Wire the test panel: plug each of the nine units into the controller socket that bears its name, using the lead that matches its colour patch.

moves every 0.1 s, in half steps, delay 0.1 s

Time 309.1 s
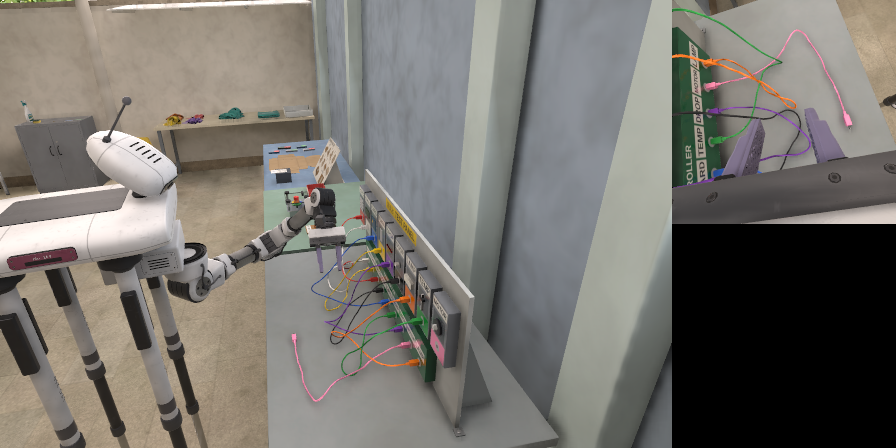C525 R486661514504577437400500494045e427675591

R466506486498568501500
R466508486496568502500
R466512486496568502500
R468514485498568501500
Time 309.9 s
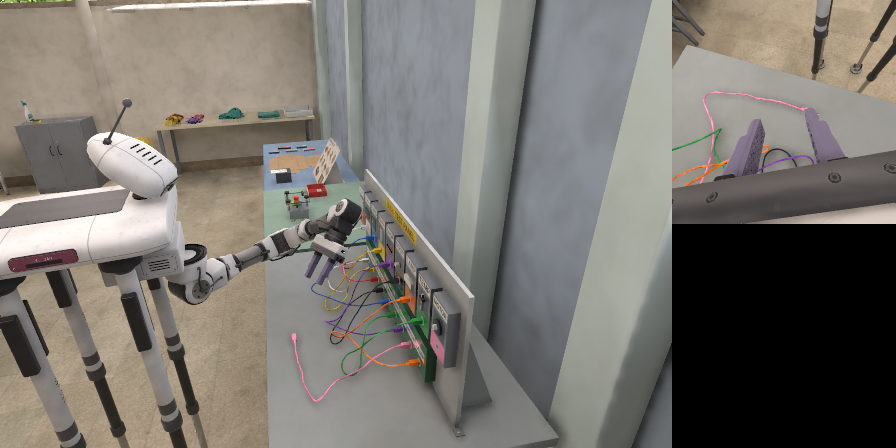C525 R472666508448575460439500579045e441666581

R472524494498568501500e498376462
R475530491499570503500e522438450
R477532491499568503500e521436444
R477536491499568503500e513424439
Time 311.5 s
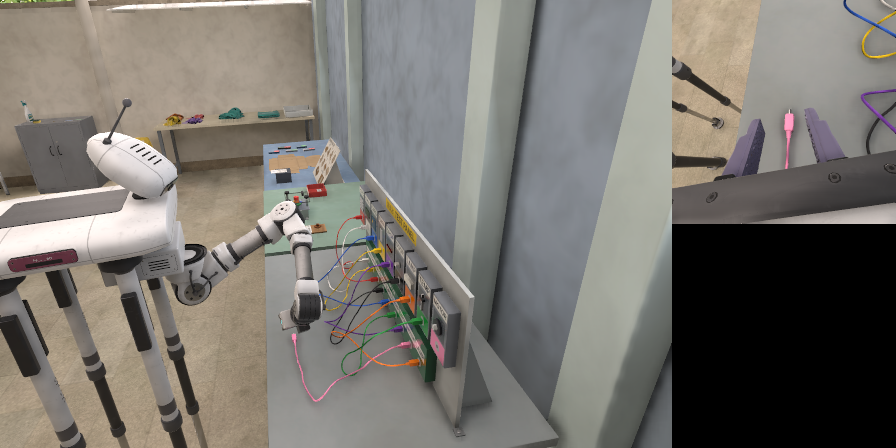C525 R456700503474571566593500537045e454632549

hold
R499500498500500500500
hold
R500504500500500500482
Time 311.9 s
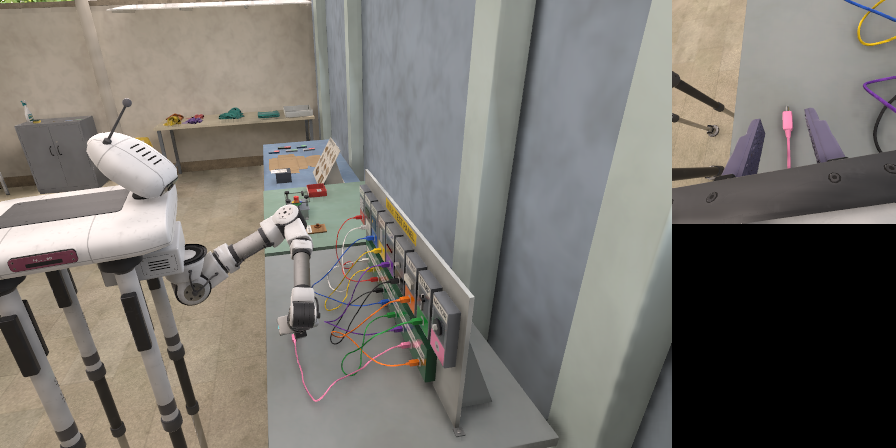C525 R456704504478571567595500532045e455634549

R497520506500498500500
R491538514500496500500
R491550518500496500500
R492552515e506522511
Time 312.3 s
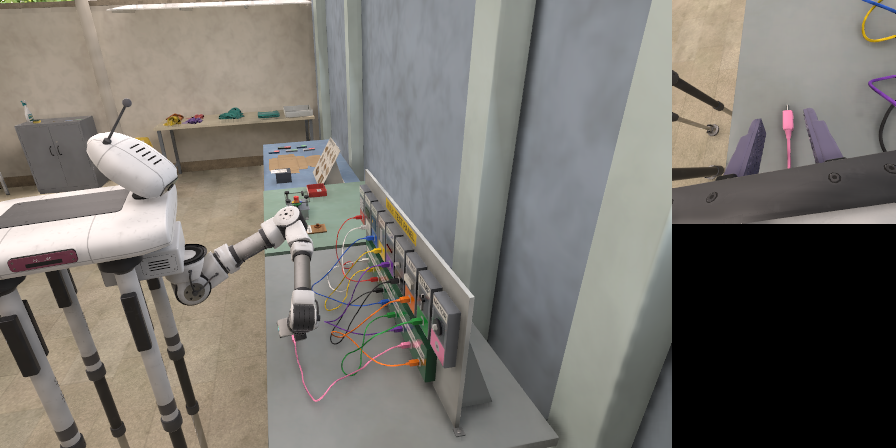C525 R455708505477571567595500533035e456636550

R495546512500498500500e505518506
R497534506
R497520504
hold
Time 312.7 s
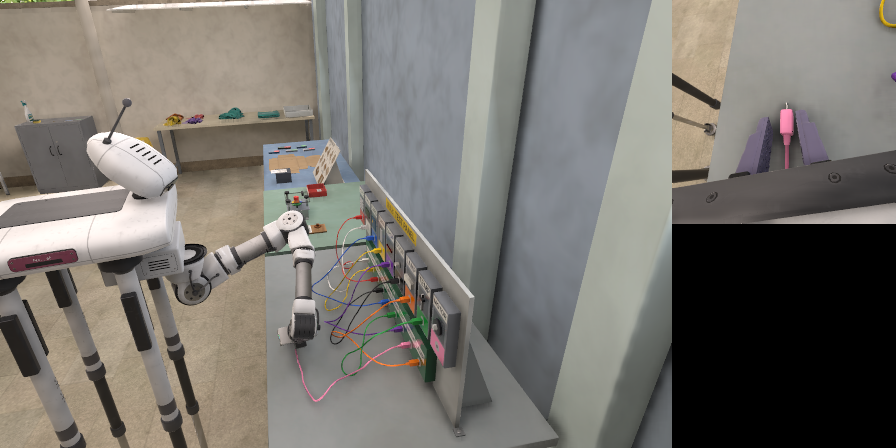C525 R454717507476570567594500534027e457640551

hold
R501502502500500500473
hold
hold
hold
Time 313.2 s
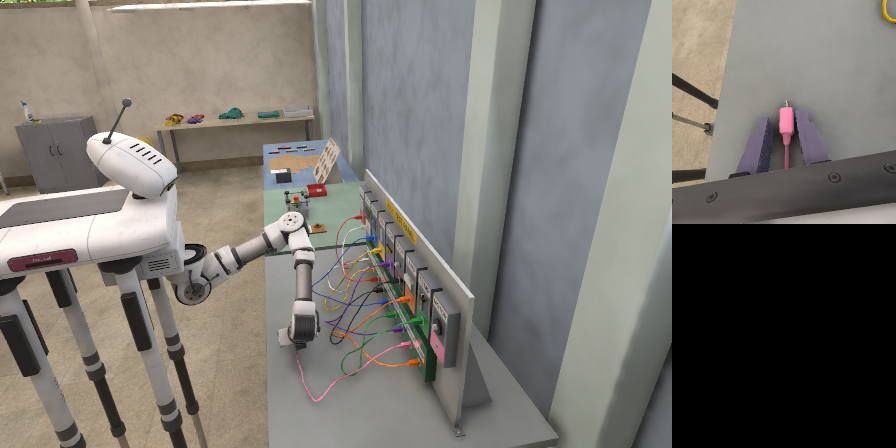C525 R453718507476570567594500534025e457641551

hold
hold
hold
hold
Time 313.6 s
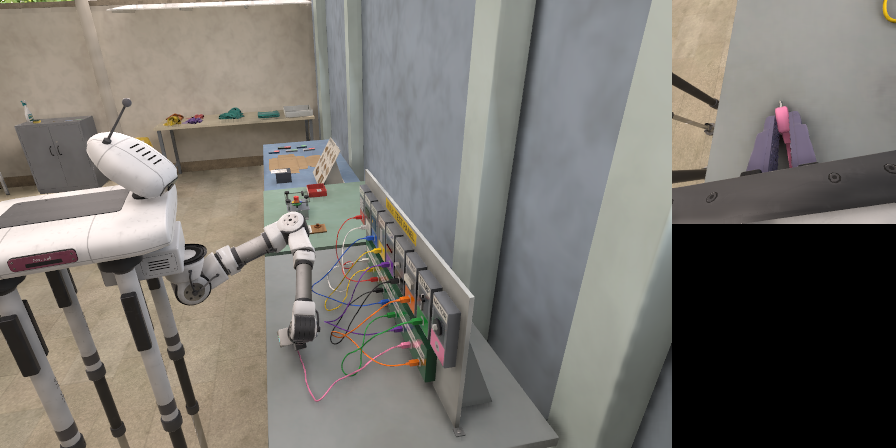C525 R453718507476570567594500534013e457641551

R502478495499494498500
R505454488499486498500
R509426482500474500500
R509412479501462502500e480454501
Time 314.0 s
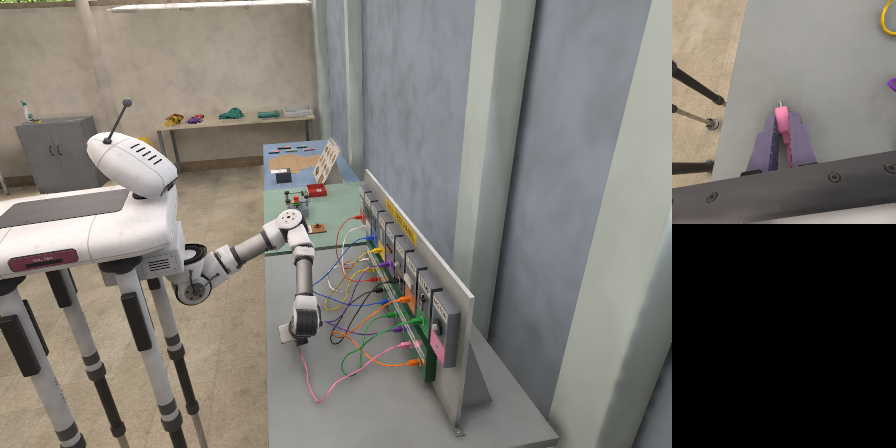C525 R454712506472571565592499540013e456639551

R513408477500448500500
R515412476500440500500
R517418476500434500500e481480516
R516424478501434502500e483488520
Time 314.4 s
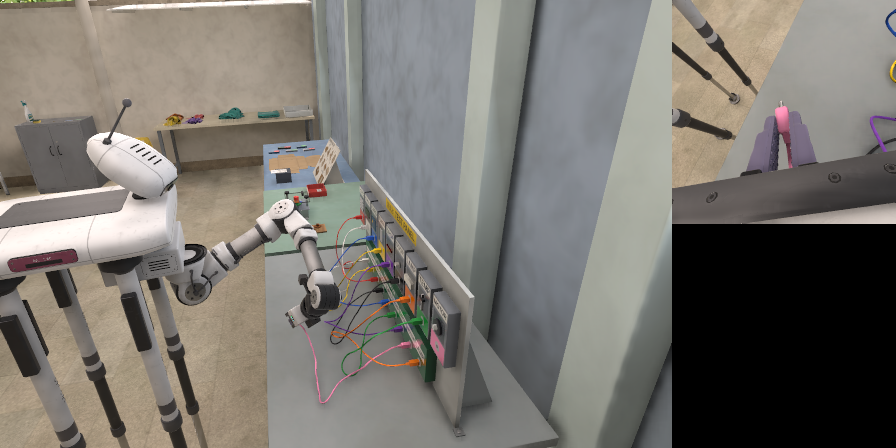C525 R457693501450571550571500571013e452630552

R516428478498434501500e481486524
R516428478498434501500e483494527
R518430477500432500500e482496530
R519434476501432502500e485510532
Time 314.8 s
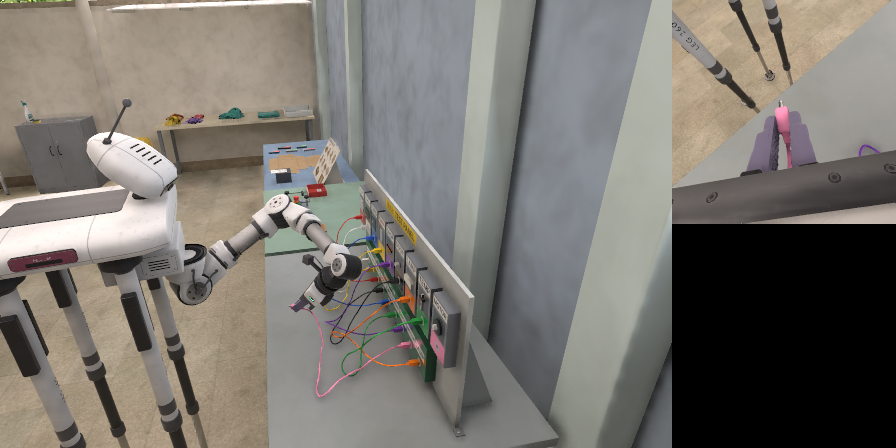C525 R460678496433571522531500595013e448628557

R521440475501434502500e488520538
R521446475498434501500e489528540
R523450475500434500500e485520540
R525456471500432500500e482520539
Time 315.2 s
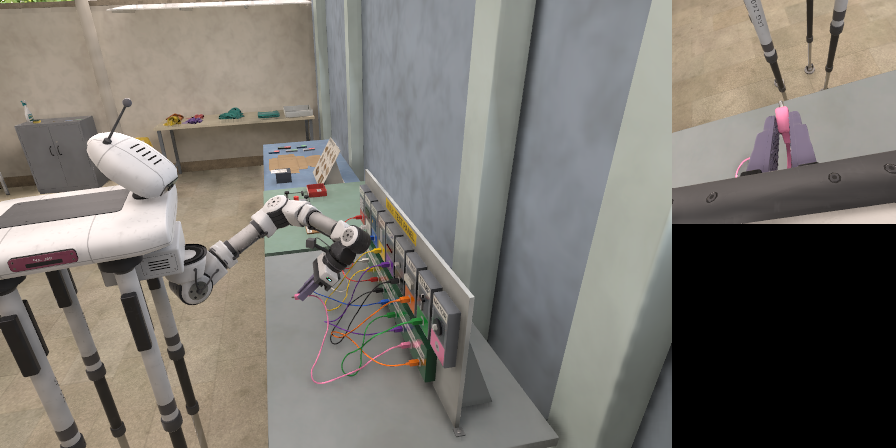C525 R465666492430571489484500599013e445631564

R526460468500432500500e478510536
R529466469498434501500e476514537
R528470467498434501500e476516537
R530474466500432500500e476518537
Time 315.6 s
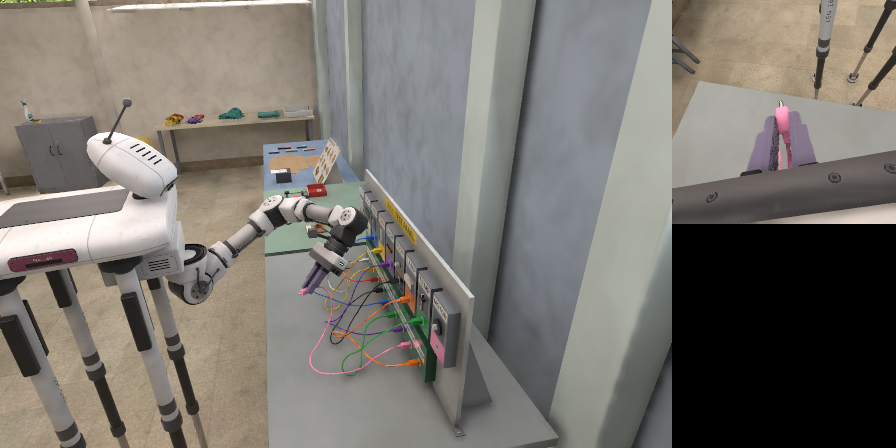C525 R470658485443571458441500581013e441633571

R532476465500432500500e476518535
R533478467499434498500e471504531
R534484466500434500500e472504528
R533486465500434500500e469490523
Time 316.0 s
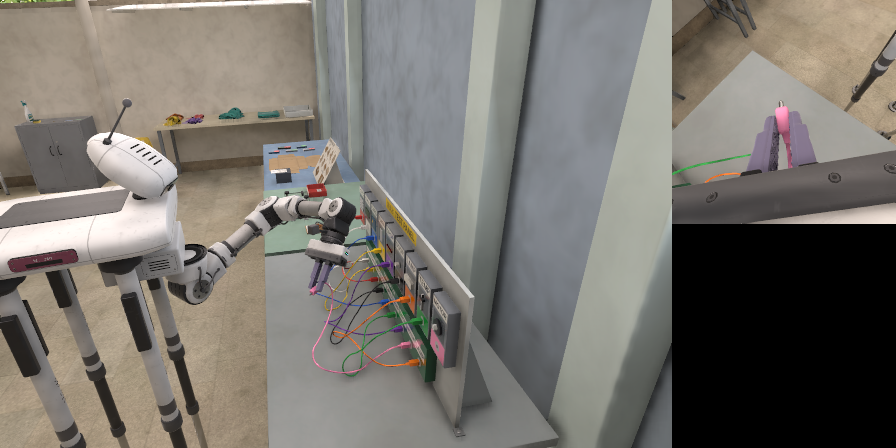C525 R477653479468571437411500545013e436636578

R533490465498432501500e474494520
R535492464499432498500e477492516
R535494464499434498500e483484507
R537496463500434500500e487476498
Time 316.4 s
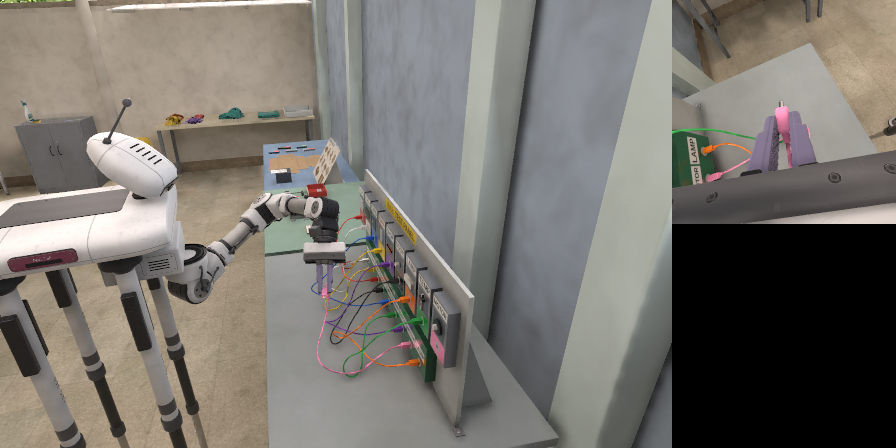C525 R484652471501571429400500499013e431635582

R537496463500432500500e495470487
R537498463500432500500e501464477
R537500463500432500500e507454465
R539502462500432500500e515452451
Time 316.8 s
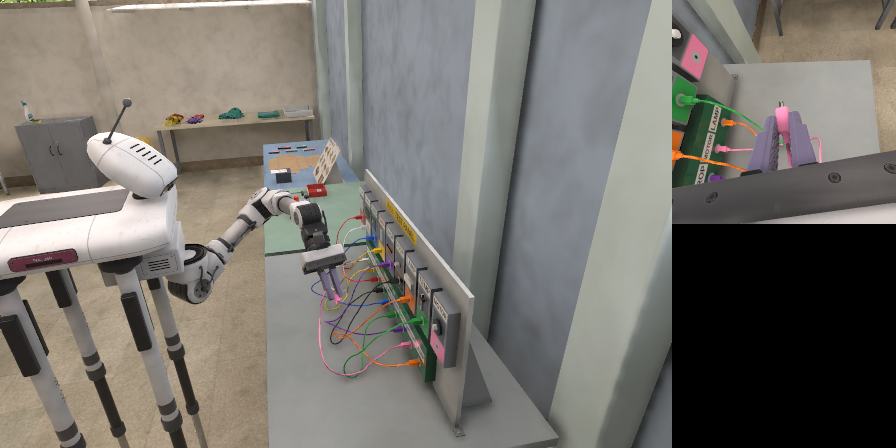C525 R492651464533571438411500454013e430629579

R539502462500432500500e527456439
R540502461500432500500e543466426
R541502458500432500500e557480414
R543506457500432500500e567494400
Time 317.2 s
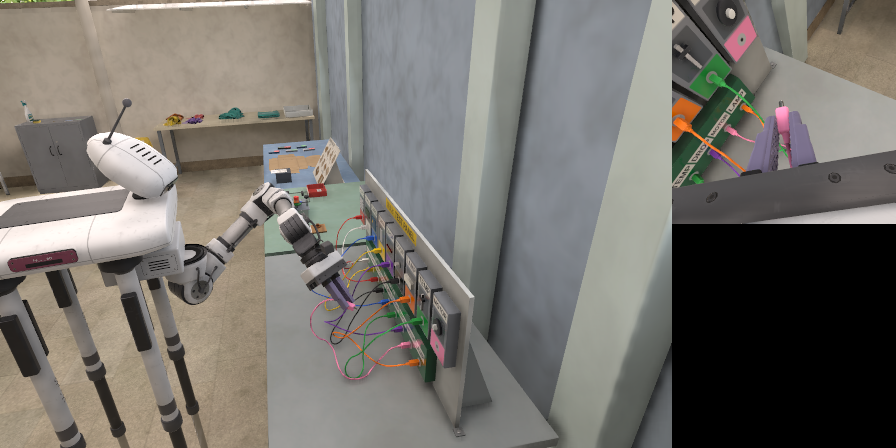C525 R500652456557571459442500419013e435620567

R545508456499432498500e573510385
R549510452499432498500e577526372
R555520442500434500500e578546356
R563532435500442500500e572566348
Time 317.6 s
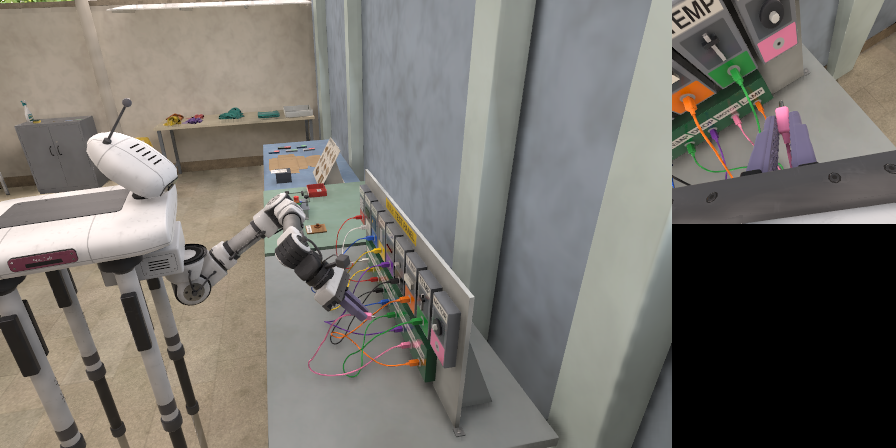C525 R509653446570571489485500401013e450622545

R572546440500458500500e555574372
R581554451500476500500e533558404
R582552471503486501500e519544436
R578546489502490499500e511532456
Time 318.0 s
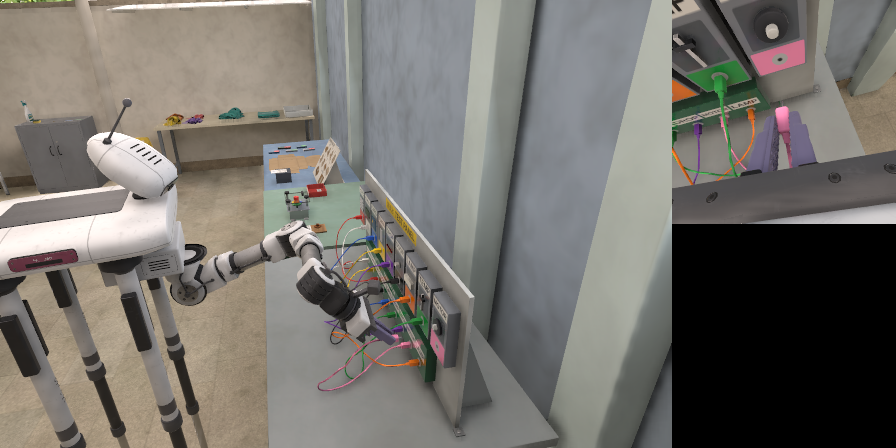C525 R523660436571571507510499400013e462634519

R564536502500492500500
R551526507500494500500
R528514506
R511506503
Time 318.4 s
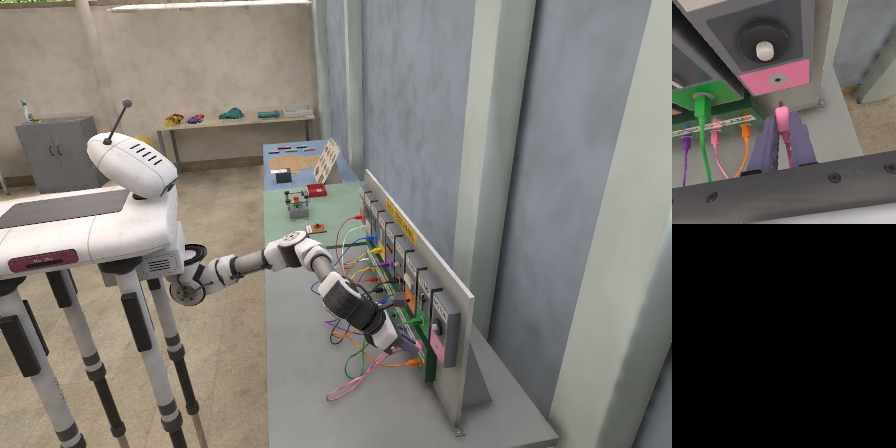C525 R537668435570570512516500401013e464639512

R501502502
hold
hold
R513502504
R526504507
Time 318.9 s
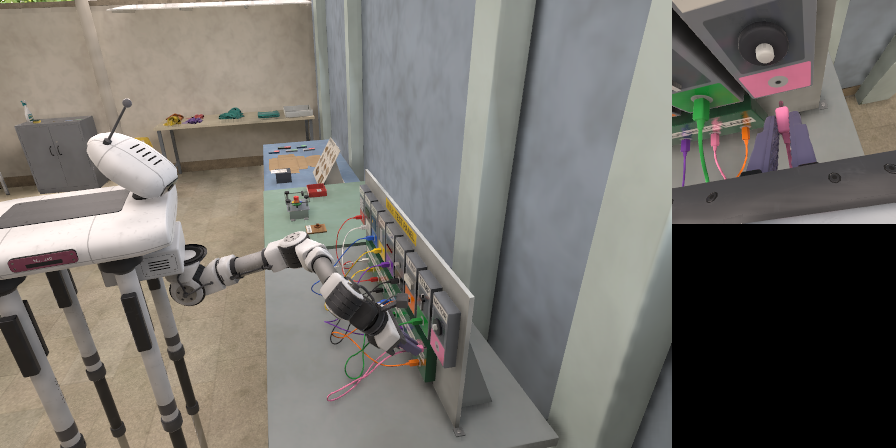C525 R537668435570570512516500401013e464640512

R531504507
R525502505
R525500505
R525500505
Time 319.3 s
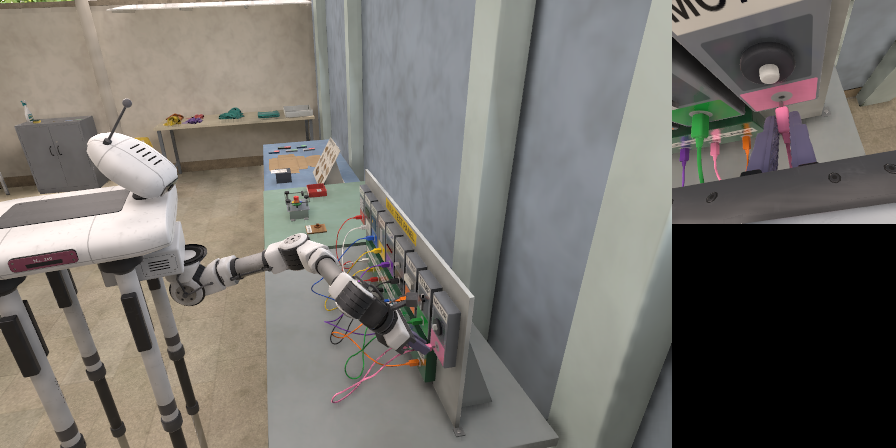C525 R543669436570570512516500401013e464641511

R530502505
R531504508
R527504508
hold
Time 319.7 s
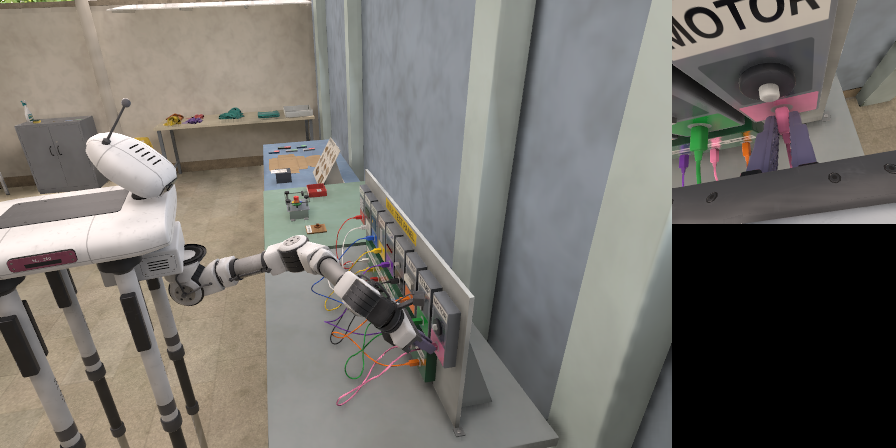C525 R546668436569571511516500401013e464642509

R521504509
hold
R520504508
R509504504
R501502502
R498502501
hold
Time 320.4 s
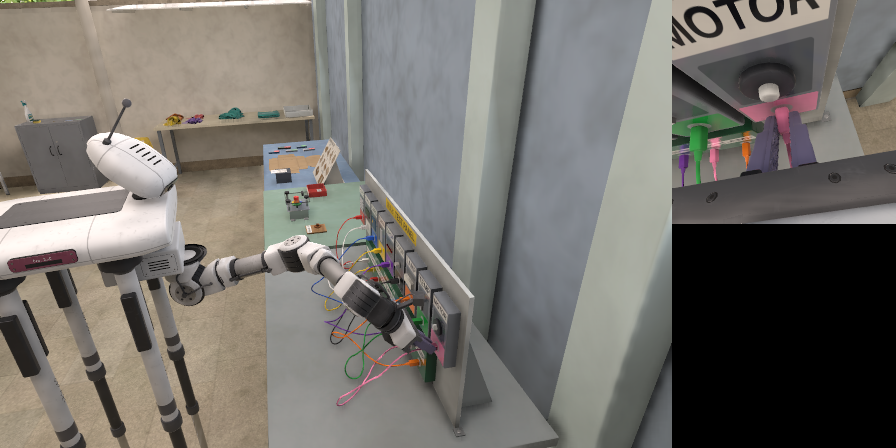C525 R546668436570571511516500401013e464641509

hold
R499502503500500500517
hold
hold
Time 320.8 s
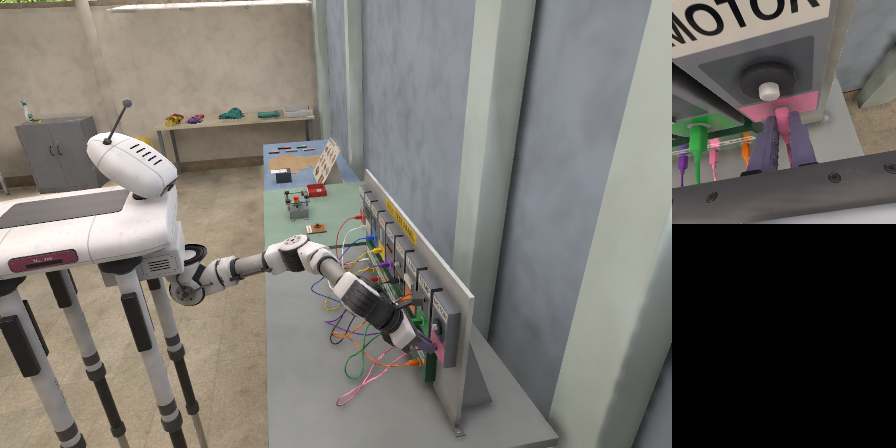C525 R546668436570570511516500401013e464641510

hold
R497496499
R485484497
R468468494500500500507
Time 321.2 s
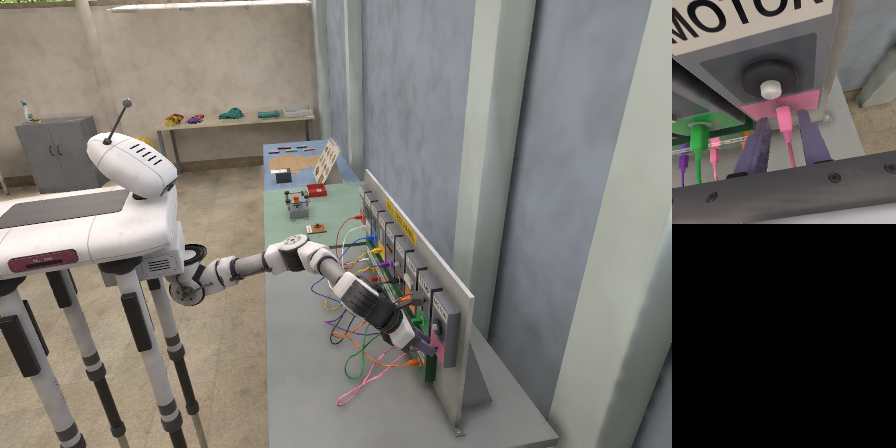C525 R545668436570570511516500401030e464641510

R444454497
R427446502501500497516
R412442512
R401444518501498497520
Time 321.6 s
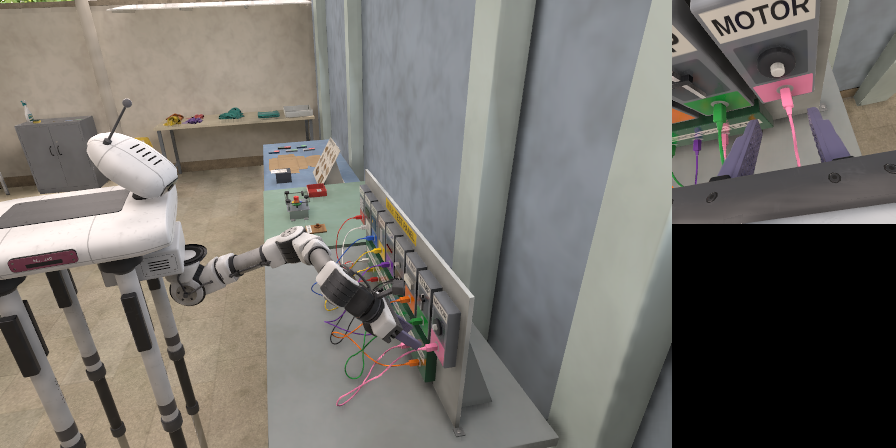C525 R533659436571569511516500401053e462636513

R393446524501498497500
R389448524500498496522
R388448527502500495500
R388448527503500496519
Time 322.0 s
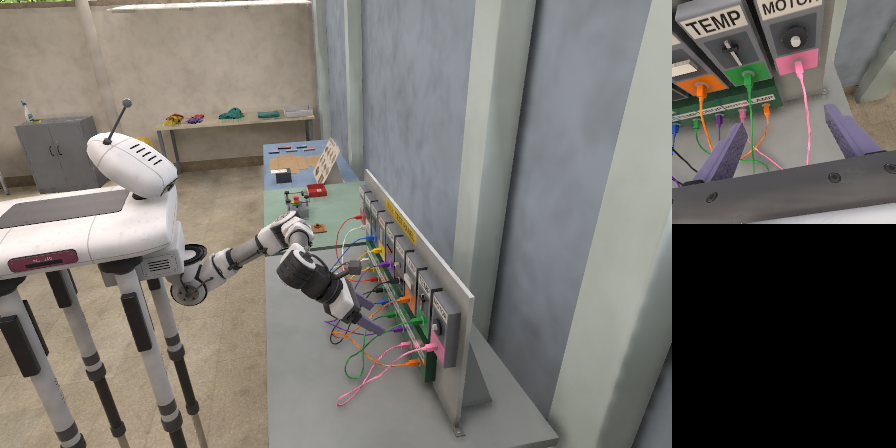C525 R512648440573567512516499401089e458627521

R394452526501500497500e480466522
R404456523501498497508e483472515
R426466518
R449478511
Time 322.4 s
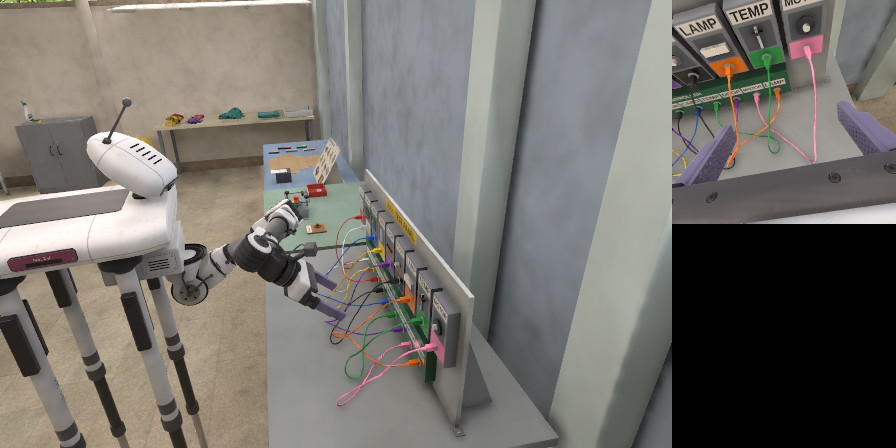C525 R491638445576564512516500401110e454620526

R474490507500500500500
R490496503
hold
hold
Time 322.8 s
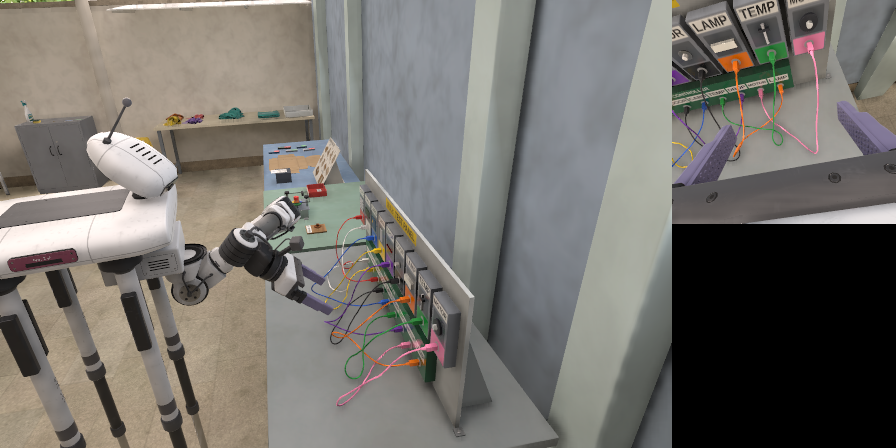C525 R486636446576564512516500401110e452618527

hold
hold
hold
hold
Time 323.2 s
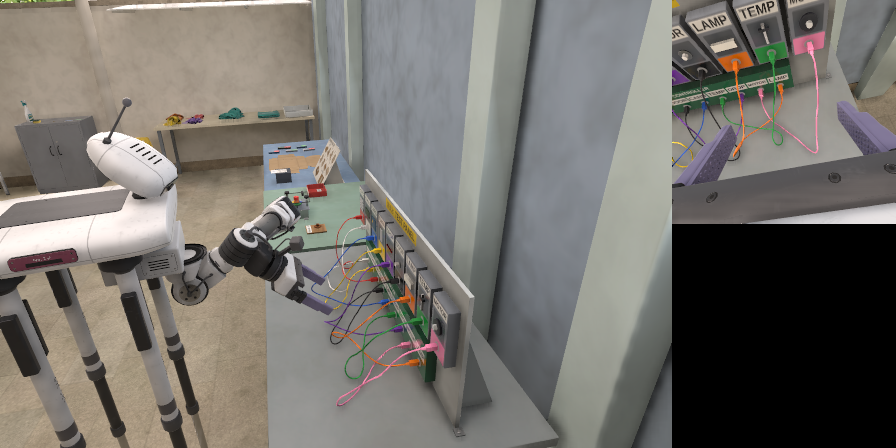C525 R486636446576564512516500401110e452617527

hold
hold
hold
hold
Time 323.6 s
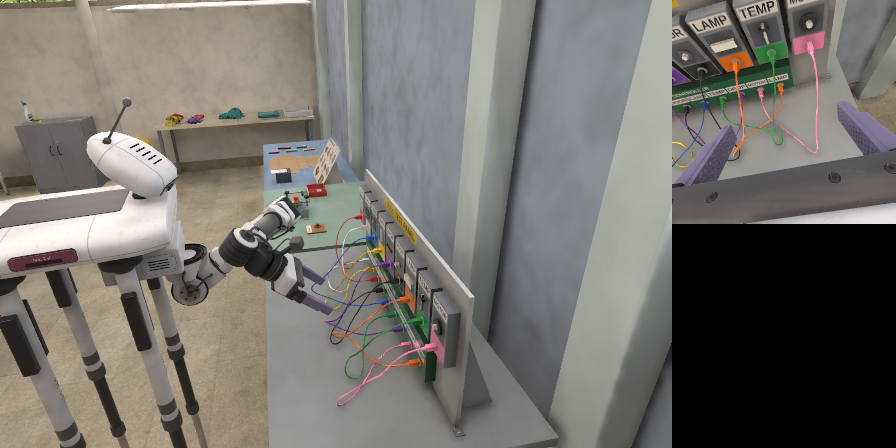C525 R486636446576564512516500401110e452617527

done
